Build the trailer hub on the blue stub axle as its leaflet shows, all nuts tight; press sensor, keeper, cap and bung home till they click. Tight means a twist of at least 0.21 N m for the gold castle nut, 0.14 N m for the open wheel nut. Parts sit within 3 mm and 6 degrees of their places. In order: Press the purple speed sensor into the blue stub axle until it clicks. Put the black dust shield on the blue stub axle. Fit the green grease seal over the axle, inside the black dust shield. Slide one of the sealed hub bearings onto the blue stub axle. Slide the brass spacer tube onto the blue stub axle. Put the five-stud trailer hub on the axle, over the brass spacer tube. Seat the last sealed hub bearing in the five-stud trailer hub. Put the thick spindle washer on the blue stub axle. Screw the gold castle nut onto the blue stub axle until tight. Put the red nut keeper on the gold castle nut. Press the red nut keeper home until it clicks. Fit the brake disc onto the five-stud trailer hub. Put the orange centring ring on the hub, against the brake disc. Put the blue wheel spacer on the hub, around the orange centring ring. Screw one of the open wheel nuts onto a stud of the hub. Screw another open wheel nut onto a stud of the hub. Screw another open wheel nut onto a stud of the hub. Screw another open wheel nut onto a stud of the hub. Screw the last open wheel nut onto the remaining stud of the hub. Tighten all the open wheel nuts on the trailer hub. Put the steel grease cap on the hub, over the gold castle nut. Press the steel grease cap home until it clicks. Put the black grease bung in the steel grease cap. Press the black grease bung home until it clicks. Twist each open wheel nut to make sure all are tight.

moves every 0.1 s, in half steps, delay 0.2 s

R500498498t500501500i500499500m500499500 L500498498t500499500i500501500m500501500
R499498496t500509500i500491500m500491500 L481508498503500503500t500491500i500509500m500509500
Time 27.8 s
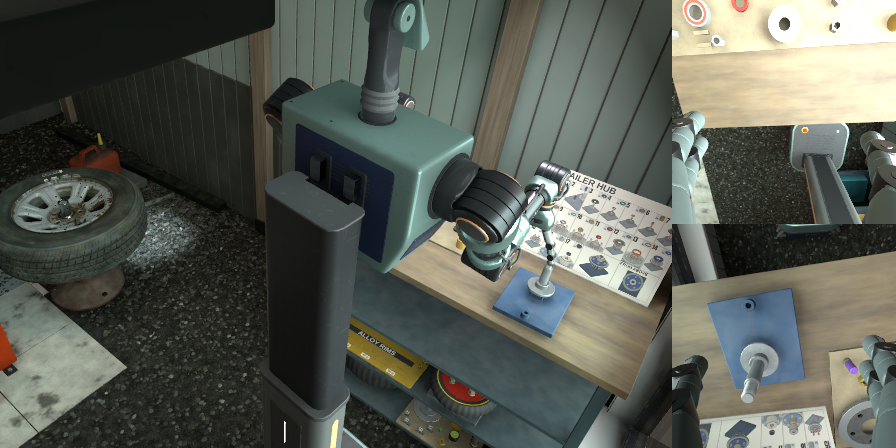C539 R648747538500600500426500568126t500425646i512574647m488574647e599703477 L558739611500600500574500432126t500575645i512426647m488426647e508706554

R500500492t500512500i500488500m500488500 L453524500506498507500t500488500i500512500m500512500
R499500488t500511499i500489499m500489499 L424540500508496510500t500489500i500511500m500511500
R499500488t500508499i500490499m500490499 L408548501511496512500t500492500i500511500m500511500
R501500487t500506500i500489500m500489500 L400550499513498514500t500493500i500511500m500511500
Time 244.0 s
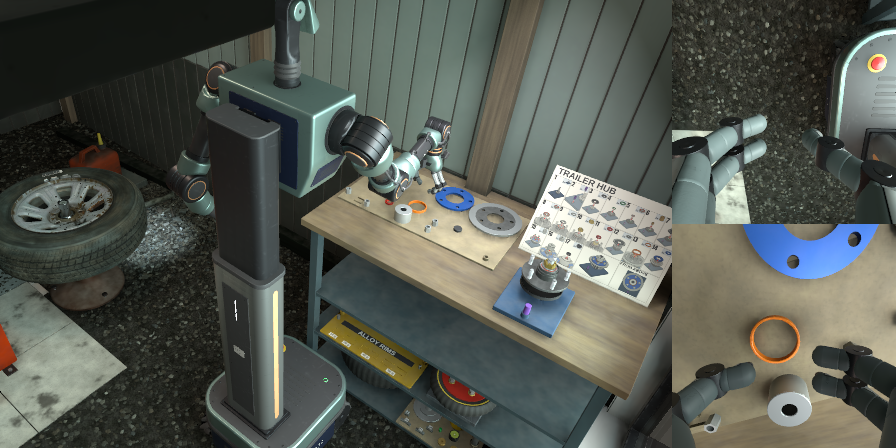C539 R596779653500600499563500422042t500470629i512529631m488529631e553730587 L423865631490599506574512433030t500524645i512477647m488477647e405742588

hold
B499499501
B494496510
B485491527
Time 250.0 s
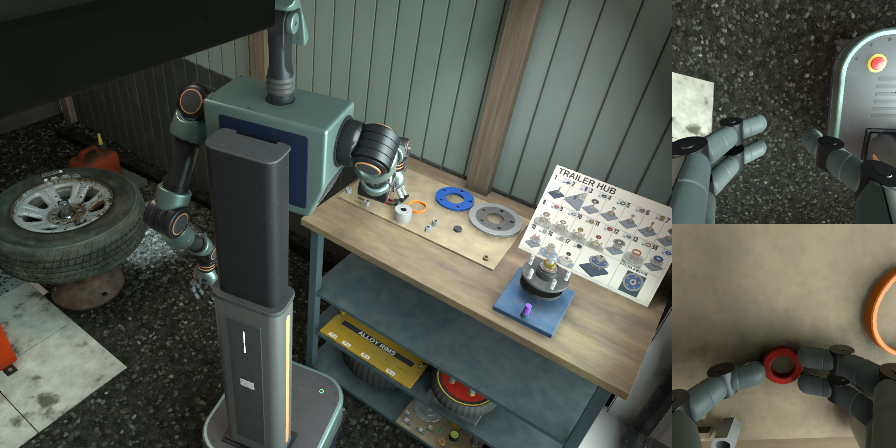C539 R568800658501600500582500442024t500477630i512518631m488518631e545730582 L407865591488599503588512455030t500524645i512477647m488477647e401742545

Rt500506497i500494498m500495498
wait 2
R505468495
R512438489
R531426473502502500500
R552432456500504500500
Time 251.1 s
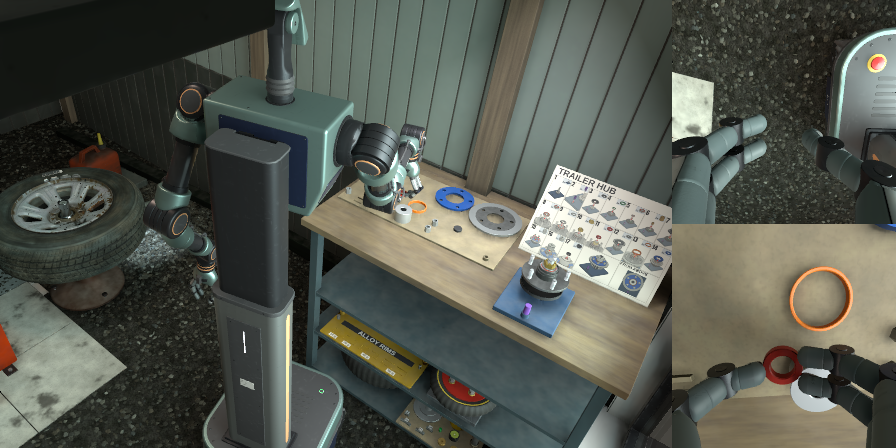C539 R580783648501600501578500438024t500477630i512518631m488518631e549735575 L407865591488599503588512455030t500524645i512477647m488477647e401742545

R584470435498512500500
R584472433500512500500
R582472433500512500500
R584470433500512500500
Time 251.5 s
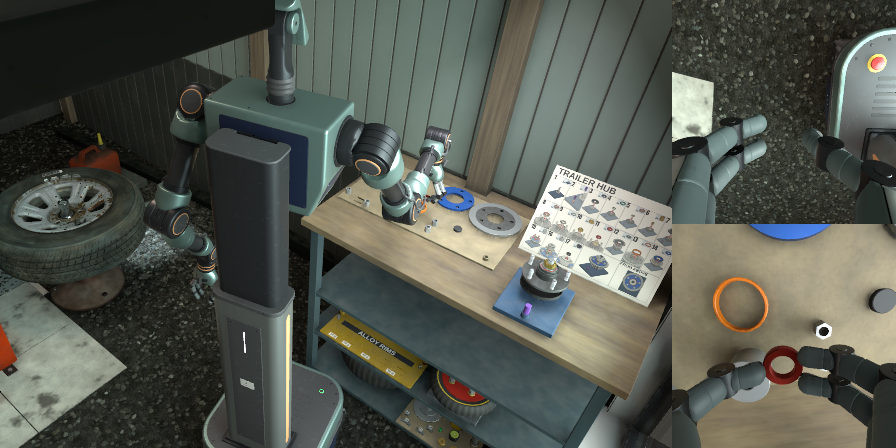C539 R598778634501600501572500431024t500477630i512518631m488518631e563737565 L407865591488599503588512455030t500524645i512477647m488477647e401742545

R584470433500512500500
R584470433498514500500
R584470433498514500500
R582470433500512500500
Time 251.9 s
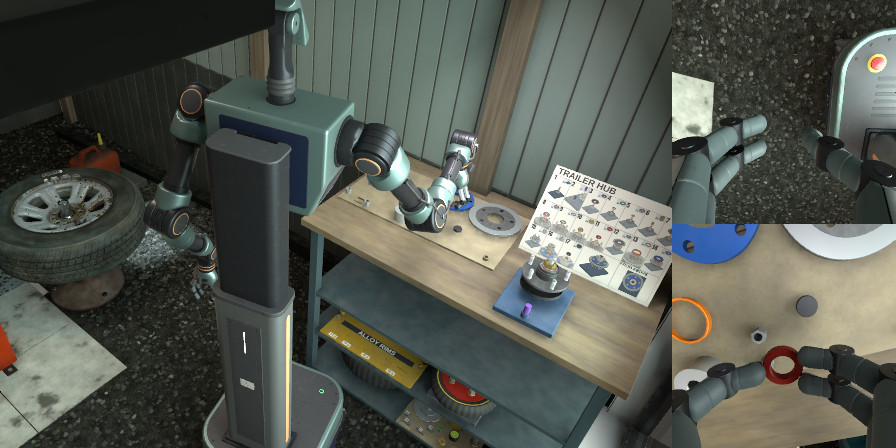C539 R615772620501600501566500424024t500477630i512518631m488518631e578734553 L407865591488599503588512455030t500524645i512477647m488477647e401742545

R582470433500512500500
R582470433500512500500
R582470433500512500500
R582472433500512500500
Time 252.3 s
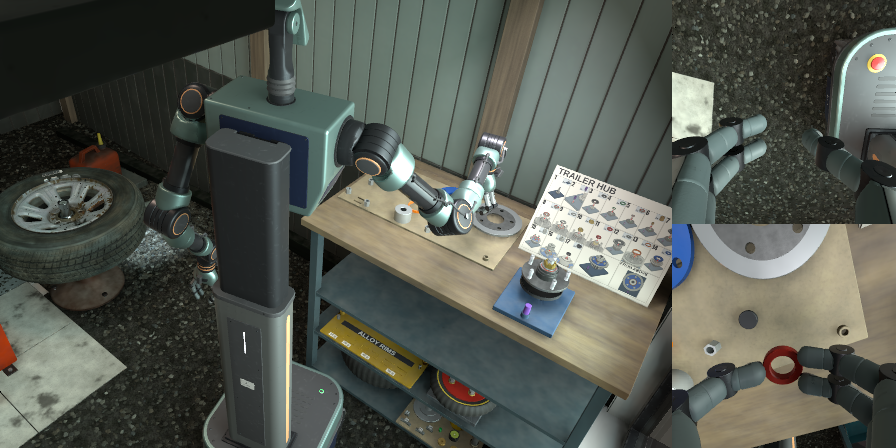C539 R633766606501600500558500419024t500477630i512518631m488518631e592727541 L407865591488599503588512455030t500524645i512477647m488477647e401742545

R582470433500512500500
R582468433500512498500
R582468433500512498500
R578470436500512500500
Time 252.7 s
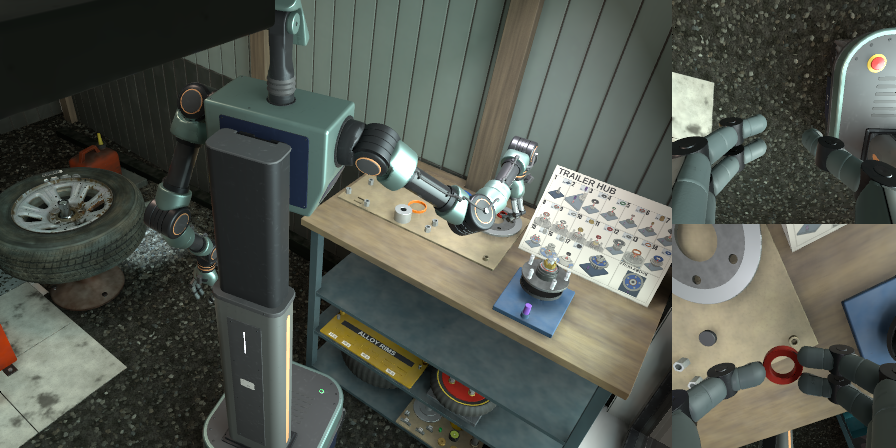C539 R651760592500600500551500414024t500477630i512518631m488518631e601716531 L407865591488599503588512455030t500524645i512477647m488477647e401742545

R566474445500510500500
R548480459500508498500
R526488476
hold
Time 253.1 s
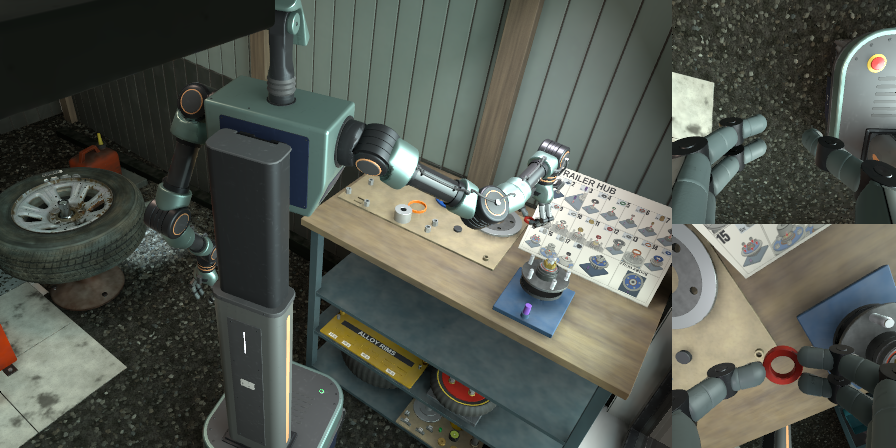C539 R666755580500600500544500410024t500477630i512518631m488518631e607707527 L407865591488599503588512455030t500524645i512477647m488477647e401742545

R498496500
hold
hold
hold
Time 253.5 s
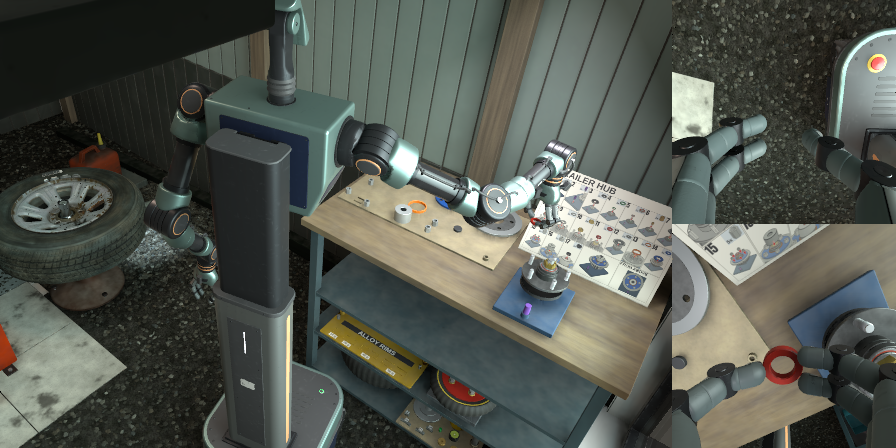C539 R669754578501600500543499410024t500477630i512518631m488518631e608705527 L407865591488599503588512455030t500524645i512477647m488477647e401742545

hold
R496498499
R494498499
hold
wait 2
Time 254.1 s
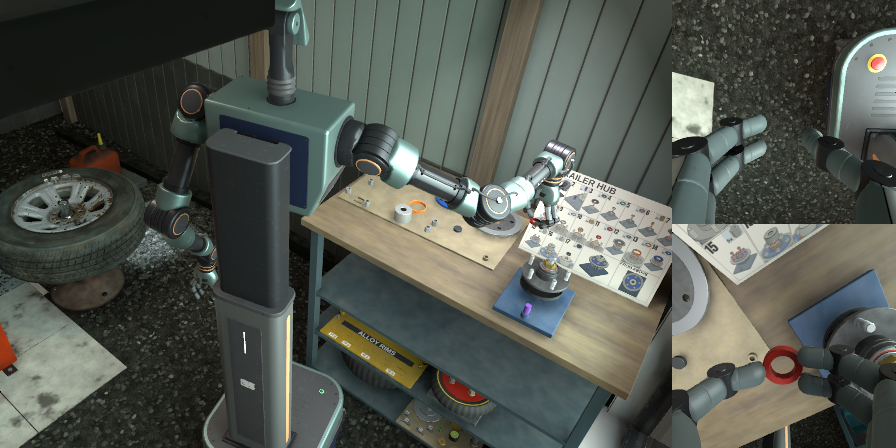C539 R668755578501600500543499410024t500477630i512518631m488518631e608706527 L407865591488599503588512455030t500524645i512477647m488477647e401742545

B497498500
B487492500
B473484500
B460476501
B453472501
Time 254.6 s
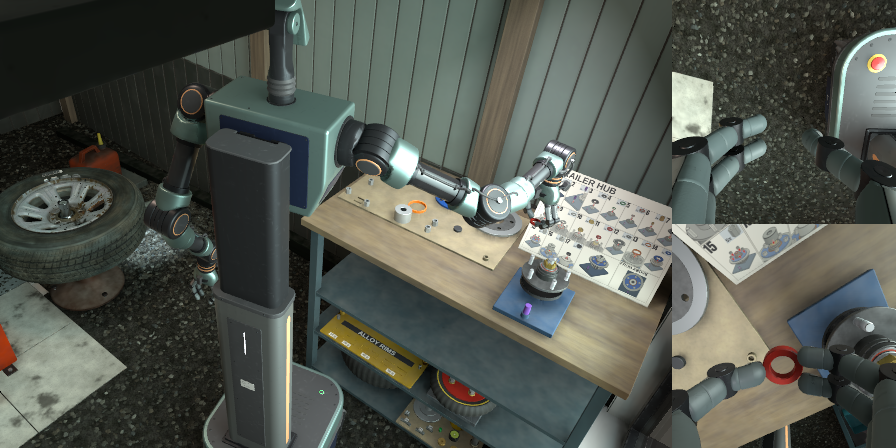C539 R668755577501600499543499410024t500477630i512518631m488518631e608706525 L408865590488599503588512455030t500524645i512477647m488477647e401742543

R501496485502500502500 B452471500
B457474500
B467480500
B481489501
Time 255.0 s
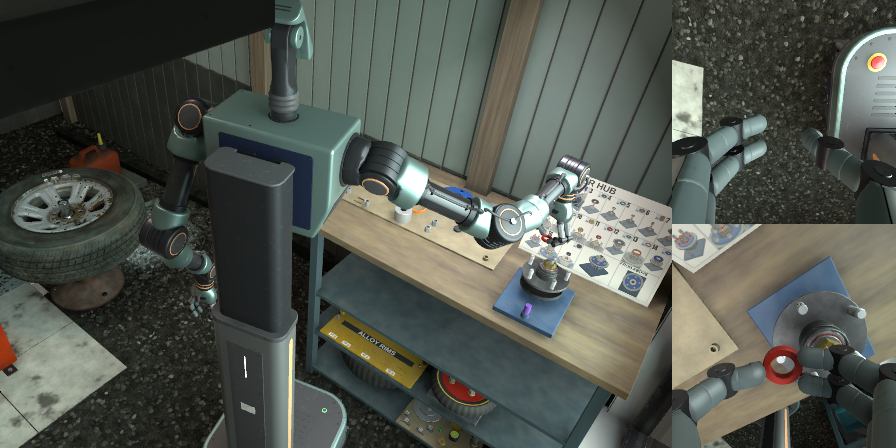C539 R672754554501600500543500410024t500477630i512518631m488518631e611705503 L411865567488599504588512455030t500524645i512477647m488477647e404742522

hold
hold
hold
hold
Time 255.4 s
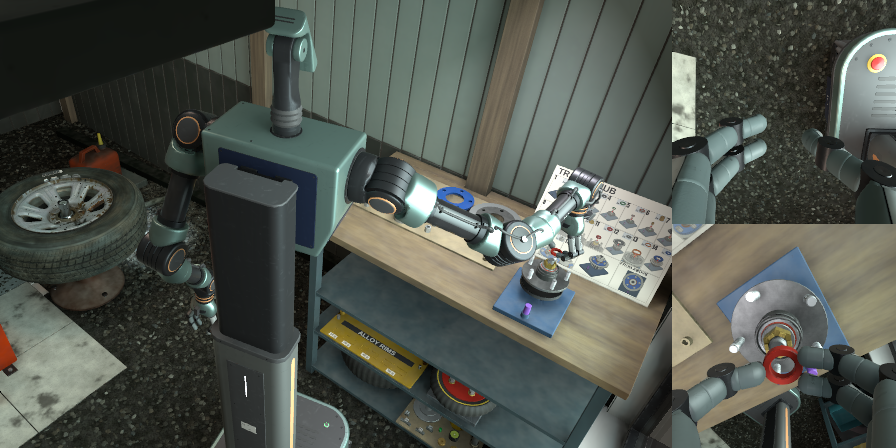C539 R673754543500600501543500410024t500477630i512518631m488518631e613705493 L413865556488599504588512455030t500524645i512477647m488477647e406742511

hold
hold
hold
hold
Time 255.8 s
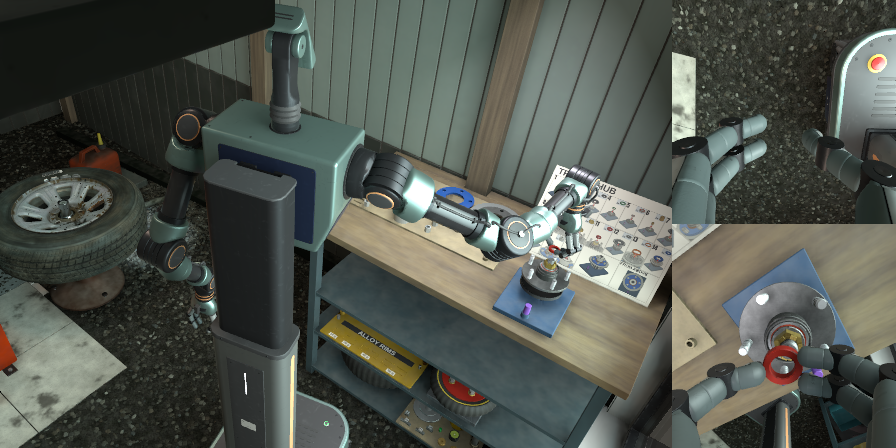C539 R673754546500600500543500410024t500477630i512518631m488518631e613705494 L412865557488599503588512455030t500524645i512477647m488477647e406742512

hold
R496518499500504500500 L498500500
R495536495500508500500
R495528495
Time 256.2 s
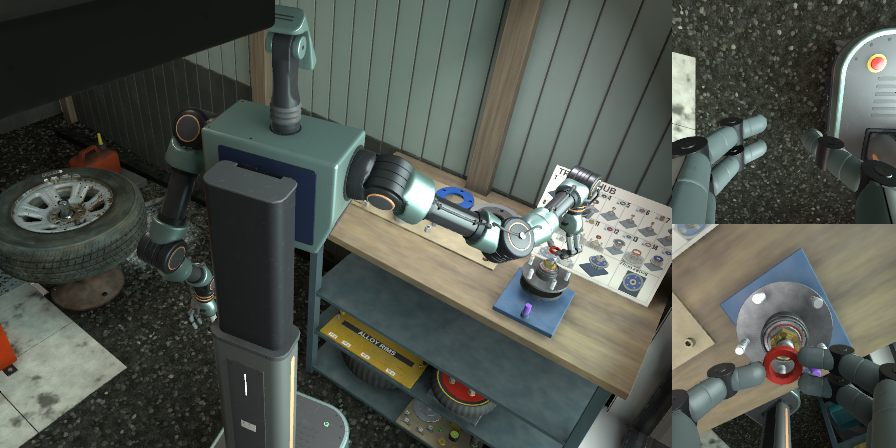C539 R673754545500600500543500410024t500477630i512518631m488518631e613705494 L412865557488599503588512455030t500524645i512477647m488477647e406742511

hold
hold
hold
hold
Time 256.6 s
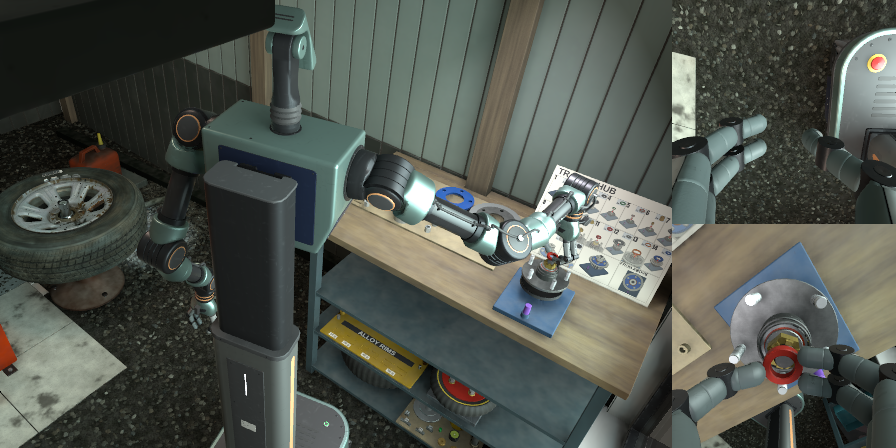C539 R673760545500600500540500408024t500477630i512518631m488518631e612707494 L412865557488599503588512455030t500524645i512477647m488477647e406742511

hold
R498496498
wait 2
R498502498500500498500
R497510497501500496500
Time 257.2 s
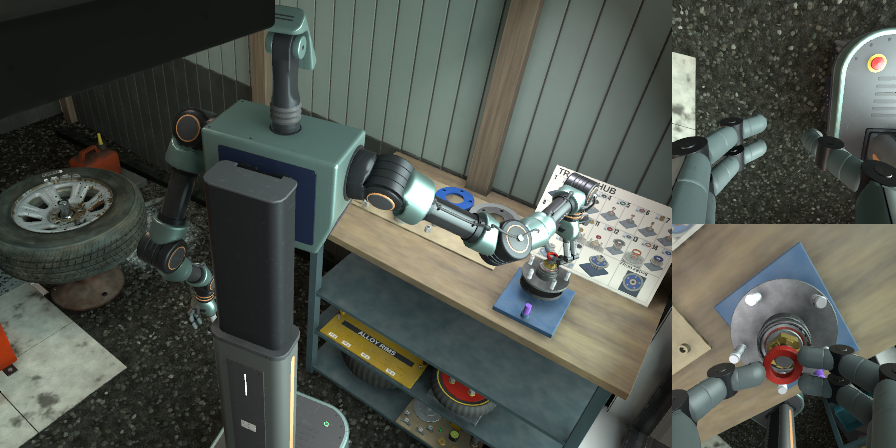C539 R673760545500600500540500408024t500477630i512518631m488518631e612707493 L412865557488599503588512455030t500524645i512477647m488477647e406742511

R497514497501500496500
R500510498
R498504500
hold
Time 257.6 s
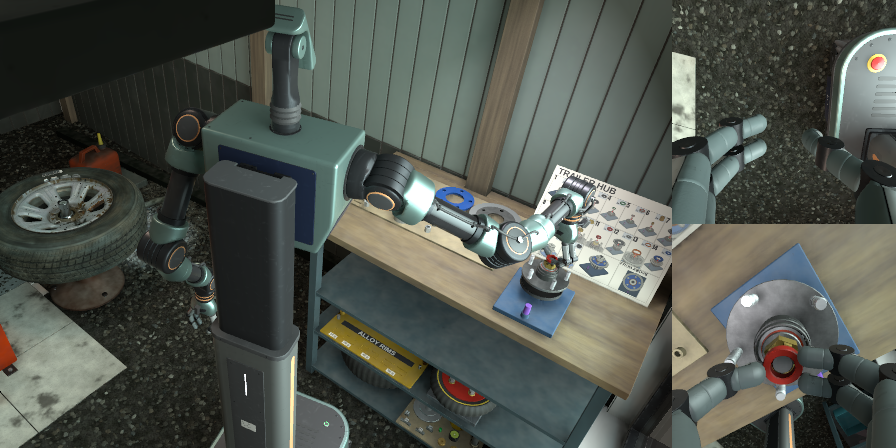C539 R673762544502600500540499408024t500477630i512518631m488518631e612708492 L412865557488599503588512455030t500524645i512477647m488477647e406742511

hold
Rt500503499i500497498m500497499
Rt500499500i500499500m500499500
Rt500498500i500502500m500502500
Rt500497500i500503500m500503500
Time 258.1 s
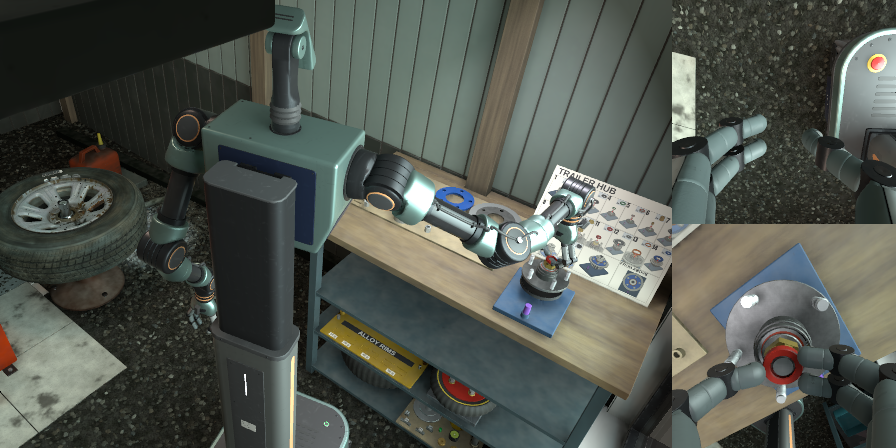C539 R673763544502600500540499408024t500477630i512518631m488518631e611708492 L412865557488599503588512455030t500524645i512477647m488477647e406742511

Rt500495500i500507500m500507500
Ri500507500m500507500
Rt500498500
hold
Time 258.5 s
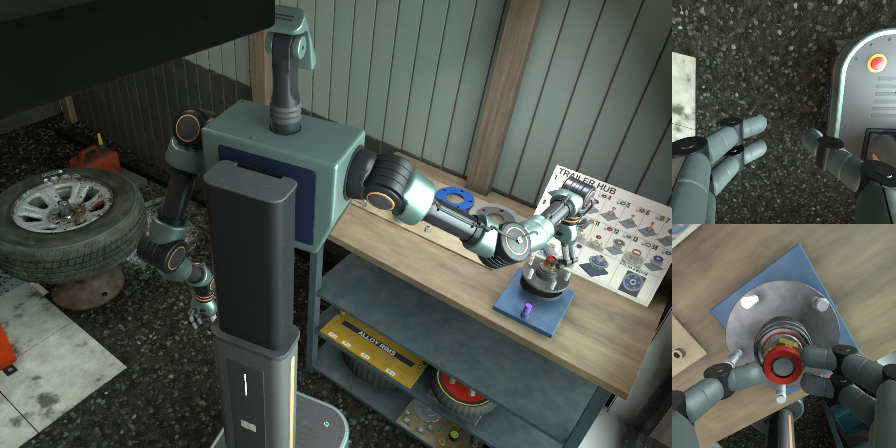C539 R673763544503600500540499408030t500474630i512521631m488521631e611708492 L412865557488599503588512455030t500524645i512477647m488477647e406742511

hold
Rt500501500i500500499
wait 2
R498494498
R496486501499500504500
R496482501499500506500
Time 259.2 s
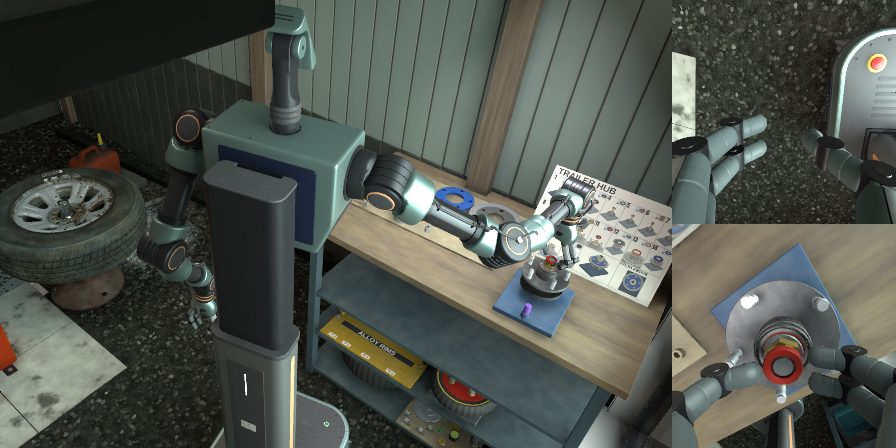C539 R673763544502600500540499408036t500473630i512526630m488526631e611708492 L412865557488599503588512455030t500524645i512477647m488477647e406742511

hold
hold
hold
hold
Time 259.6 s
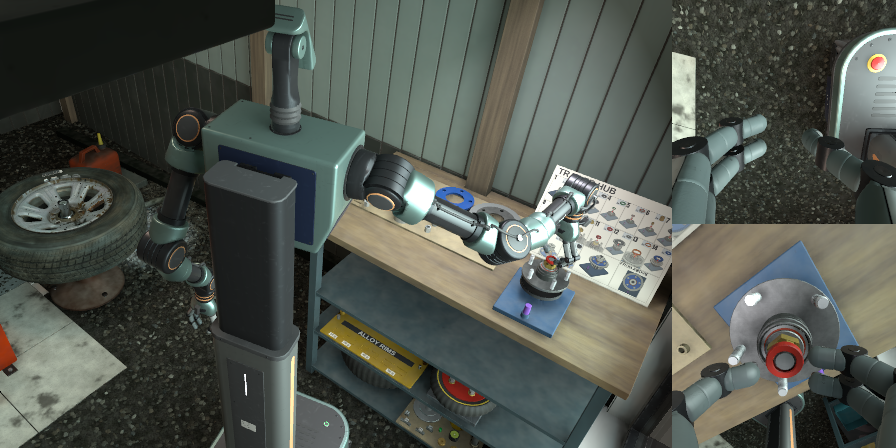C539 R673761545500600500540500408036t500473630i512526630m488526631e612708494 L412865557488599503588512455030t500524645i512477647m488477647e406742511

Rt500504500i500496500m500495500
Rt500512500i500488500m500488500
Rt500505498i500496499m500495498
Rt500500499i500498500m500497500
Rt500499500i500495500m500496500
Rt500501501i500496501
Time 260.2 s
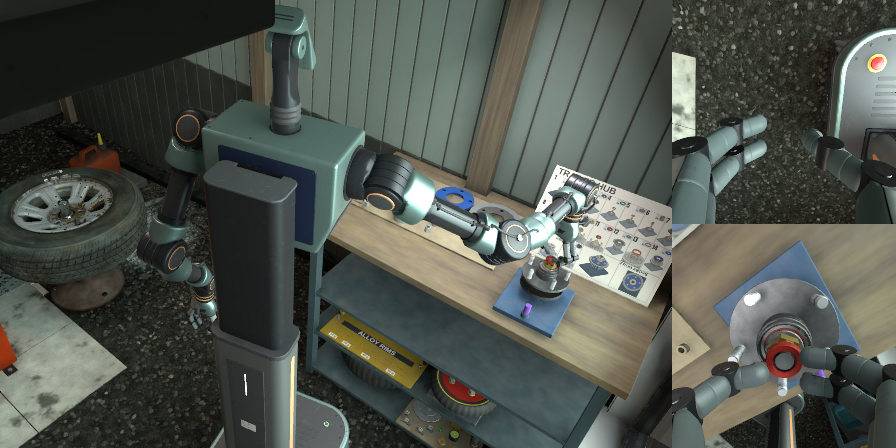C539 R673761545500600500540500408021t500481629i512519630m488518631e612708494 L412865557488599503588512455030t500524645i512477647m488477647e406742511

Rt500503501i500495500m500496500
Rt500505500
Rt500501499
Rt500509495i500492496m500492496
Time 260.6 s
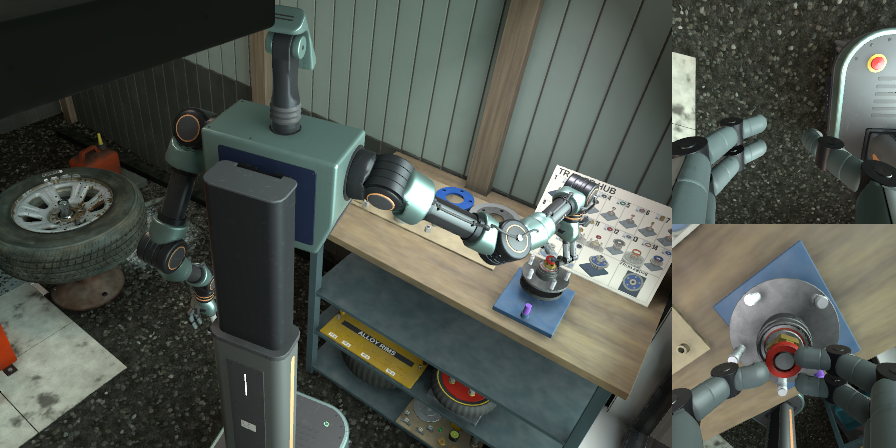C539 R673761545500600500540500408018t500480630i512515631m488515631e612708494 L412865557488599503588512455030t500524645i512477647m488477647e406742511

Rt500502500i500500501m500499500
Rt500504499i500497499m500496499
Rt500498503i500504502m500503502
Rm500503501
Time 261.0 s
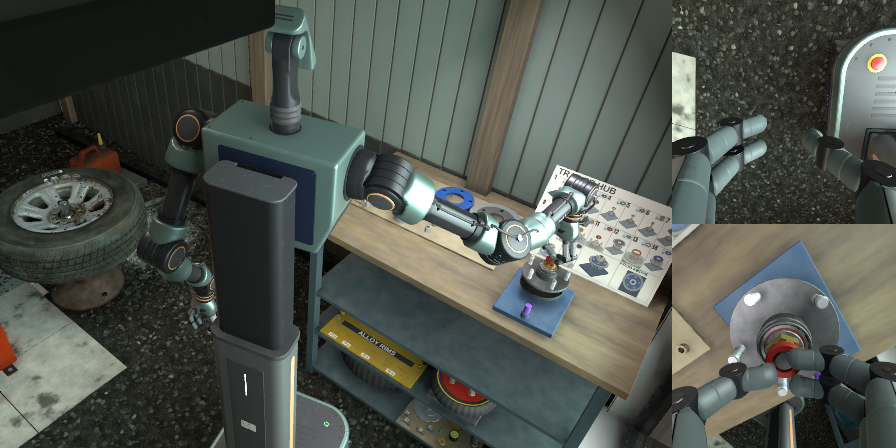C539 R673761545500600500540500408007t500487627i512510629m488511629e612708494 L412865557488599503588512455030t500524645i512477647m488477647e406742511

Rt500498501
R498498498i500501500
R498508498
R498520498
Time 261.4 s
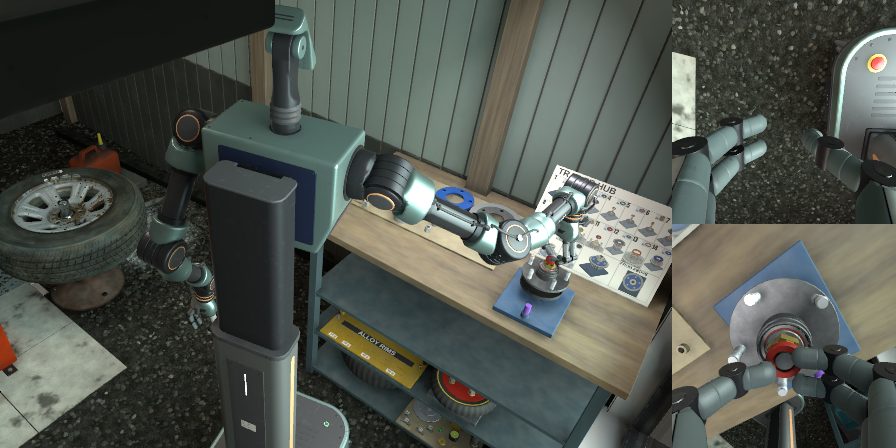C539 R673761545500600500540500408012t500485629i512514631m488514630e612708494 L412865557488599503588512455030t500524645i512477647m488477647e406742511

R496524499
R496528501t500500501
R496538501i500500501
R498544500i500501501
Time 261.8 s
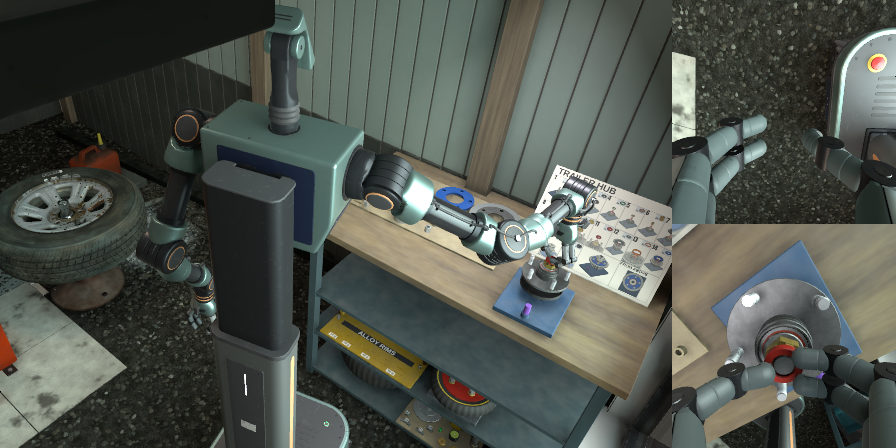C539 R673762545501600500540500408012t500485628i512514629m488514629e611708494 L412865557488599503589512455030t500524645i512477647m488477647e406742511

R498544500t500504499i500497500m500497500
Rt500509497i500493498m500493498
Rt500514493i500488496m500488496
Rt500514493i500487496m500487496
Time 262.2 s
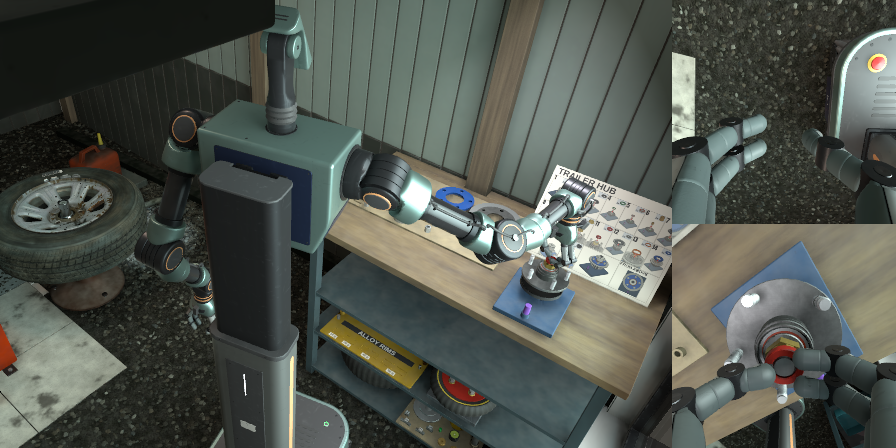C539 R673763544502600500540500408011t500486626i512514627m488514627e611709495 L412865557489599503589512455030t500524645i512477647m488477647e406742511

R493536508t500507498i500492500m500492500
R492540512t500502502i500496503m500497503
R492548512t500498504i500500505m500500505
R492550512t500495505i500502506m500502506
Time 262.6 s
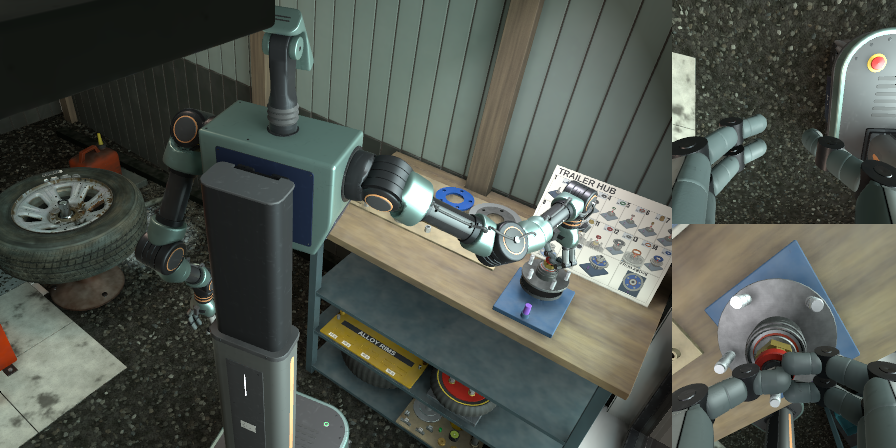C539 R673764543501600500540500408000t500496622i512507623m488506623e611709495 L412865556489599504588512455030t500524645i512477647m488477647e406742511

R492550512499500504500t500494505i500503506m500504506
Rt500493506i500504507m500505507
Rt500492506i500505507
R492546512t500491507i500505507m500506507
R492528512i500506507
